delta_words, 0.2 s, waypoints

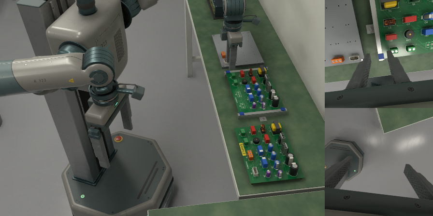R -177 772 684, 0 100 0, -37 0 -93, 128. L 209 975 1270, 0 100 0, 9 0 -100, 40. Base. Camera 1039, -5 69 72, 100 7 0

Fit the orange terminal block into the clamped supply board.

R right 0 tipaway 0 L left 8 away 63 tipaway 0 B500500500
